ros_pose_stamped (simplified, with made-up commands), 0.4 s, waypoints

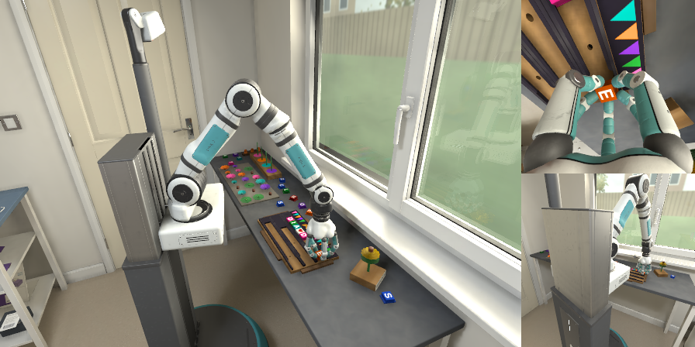R 515 -68 35, 1 -5 -100, 53 -85 5, 30, tips 0 -23 146, 22 -7 146, 13 19 147, -13 20 146, -23 -8 146. Base. Camera 243 -909 776, 7 90 -42, 99 -10 -6
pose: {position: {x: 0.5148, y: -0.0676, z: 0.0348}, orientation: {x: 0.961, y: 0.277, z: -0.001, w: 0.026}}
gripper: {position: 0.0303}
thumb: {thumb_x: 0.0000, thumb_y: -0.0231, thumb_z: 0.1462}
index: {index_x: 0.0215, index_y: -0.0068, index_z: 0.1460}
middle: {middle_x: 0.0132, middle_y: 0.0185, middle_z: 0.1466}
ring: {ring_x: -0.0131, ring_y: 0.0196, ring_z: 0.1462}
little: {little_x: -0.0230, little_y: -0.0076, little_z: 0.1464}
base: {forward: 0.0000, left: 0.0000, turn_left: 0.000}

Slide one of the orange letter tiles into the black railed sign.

pose: {position: {x: 0.5117, y: -0.0592, z: 0.0368}, orientation: {x: 0.961, y: 0.277, z: -0.002, w: -0.009}}
gripper: {position: 0.0400}
thumb: {thumb_x: 0.0000, thumb_y: -0.0274, thumb_z: 0.1462}
index: {index_x: 0.0265, index_y: -0.0088, index_z: 0.1460}
middle: {middle_x: 0.0162, middle_y: 0.0225, middle_z: 0.1466}
ring: {ring_x: -0.0168, ring_y: 0.0232, ring_z: 0.1470}
little: {little_x: -0.0272, little_y: -0.0085, little_z: 0.1470}
base: {forward: -0.0002, left: 0.0006, turn_left: 0.000}
